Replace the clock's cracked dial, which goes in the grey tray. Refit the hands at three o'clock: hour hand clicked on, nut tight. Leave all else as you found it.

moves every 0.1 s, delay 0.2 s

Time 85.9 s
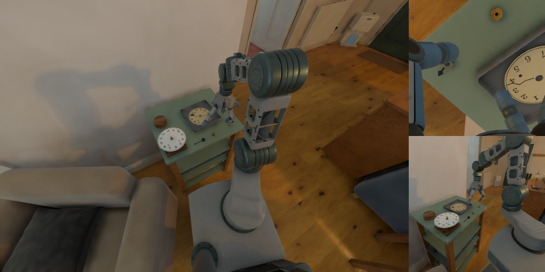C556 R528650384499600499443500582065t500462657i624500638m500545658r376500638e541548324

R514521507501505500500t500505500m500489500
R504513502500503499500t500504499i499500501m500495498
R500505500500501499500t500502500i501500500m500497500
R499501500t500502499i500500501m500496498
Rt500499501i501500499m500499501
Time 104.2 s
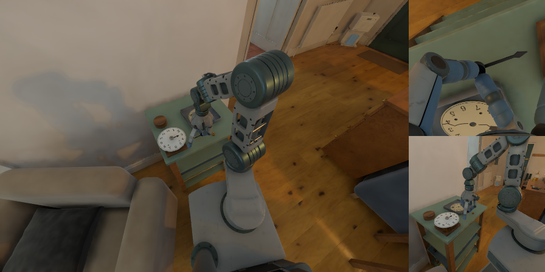C556 R497655361499600501421499562001t500490655i604500653m500510655r396500652e531546314

R463477493500550500500i498500501r504500502
R461487492500553500500i498500501
R460494492499552500500
R459498492499552501500
R458501492500550501500
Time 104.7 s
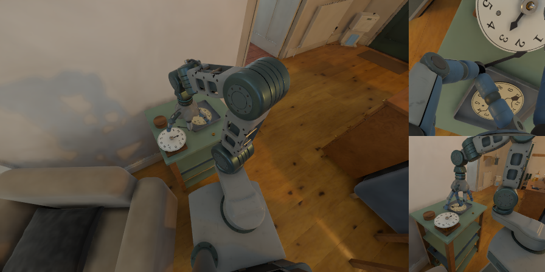C556 R480639357500600501486499599001t500490655i599500655m500510655r401500656e524546307

R462508492501540500500
R469516493500527500500
R481519496500513501500
R492518498500504501500
R499511499
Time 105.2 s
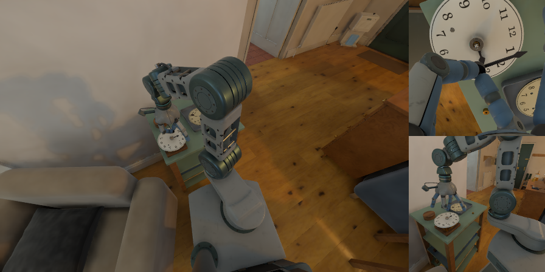C556 R460642353501600500559500581001t500490655i598500655m500510655r402500656e508546308

hold
hold
hold
hold
R500502500
